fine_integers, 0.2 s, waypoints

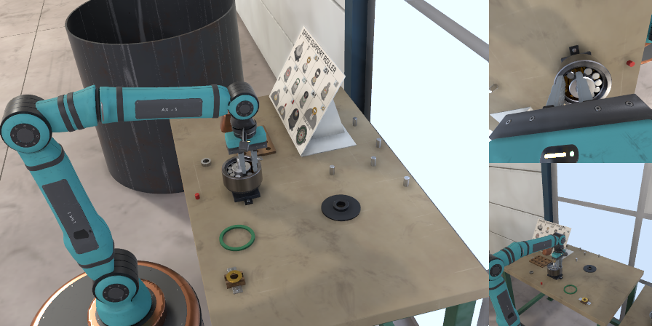R 524 2 105, 0 0 -100, -100 0 0, 22. Base. Camera 344 -1288 1063, 11 80 -59, 98 -20 -10
52428,181,10482,22241,-22171,-46,2211,0,0,0

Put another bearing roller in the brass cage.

54274,347,12376,23008,-21365,-54,2211,-3,-21,-1
